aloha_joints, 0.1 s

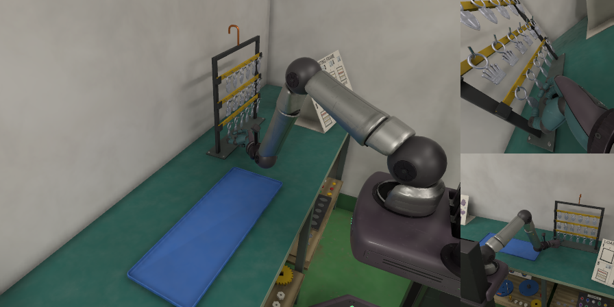R joints 22 71 0 88 18 -62 79, 689 -289 853, 99 -1 -17, -1 -100 -1, 13, tips 17 27 106, 18 67 108, 6 43 74, -10 41 66, -21 39 59. Torso joints 674. Base. Camera 148 719 1496, 40 -74 -54, -89 -46 -1
[0.386, 1.241, -0.006, 1.535, 0.306, -1.079, 1.370, 0.14, 0.017, 0.027, 0.106, 0.018, 0.067, 0.108, 0.006, 0.043, 0.074, -0.010, 0.041, 0.066, -0.021, 0.039, 0.059, 0.674, 0.000, 0.000, 0.000]

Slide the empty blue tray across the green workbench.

[0.366, 1.187, -0.037, 1.642, 0.306, -1.081, 1.334, 0.27, 0.015, 0.018, 0.106, 0.016, 0.076, 0.108, 0.006, 0.043, 0.074, -0.010, 0.041, 0.066, -0.021, 0.039, 0.059, 0.674, 0.000, 0.000, 0.000]
